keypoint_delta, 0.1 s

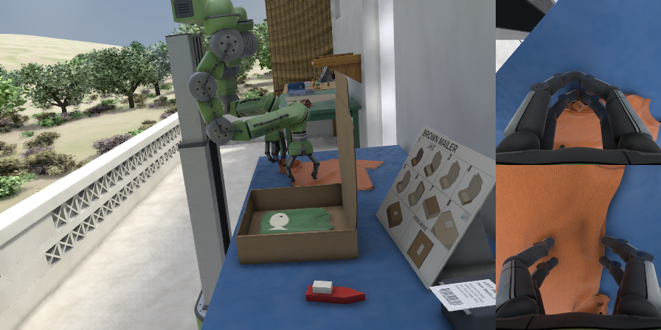R 161 514 1617, 0 100 0, -100 0 -2, 70, tips 18 -43 147, 18 43 147, -18 43 147, -18 -43 147. L 74 494 1838, 0 100 0, 72 0 69, 0, tips 19 0 146, 18 -9 147, -18 -7 148, -18 8 148. Base. Camera 544, -3 26 96, 99 12 0

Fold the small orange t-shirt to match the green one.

R500509500505500500496500500t500500500i500500500m500500500r500500500 L500500500t500473481i500541471m500543468r500458470
